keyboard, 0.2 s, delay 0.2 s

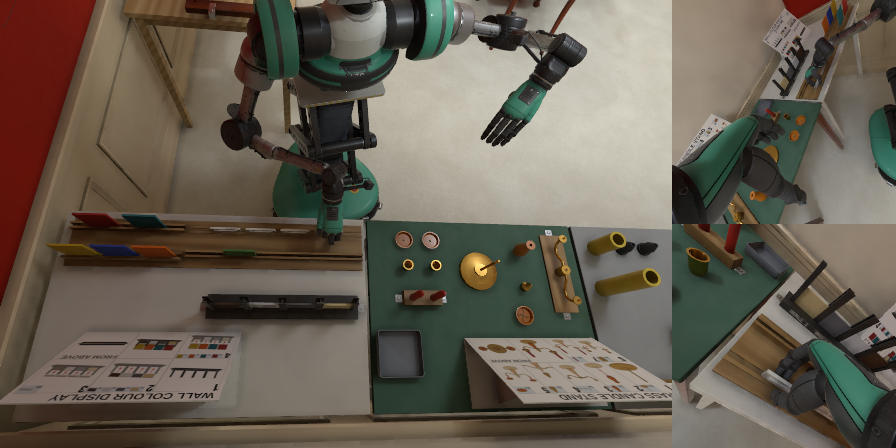R 102 1080 379, -1 100 -1, 1 -1 -100, 21, tips 15 28 125, 24 63 126, 6 64 126, -10 40 66, -22 39 60. L 517 775 596, -1 100 0, 63 1 77, 90, tips 15 6 125, 21 -99 125, 4 -99 125, -12 -100 122, -28 -100 105. Base. Camera 1083, 10 93 35, 99 -10 0

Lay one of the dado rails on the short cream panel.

R> x21 index 0 -1 -1 middle 0 -2 0
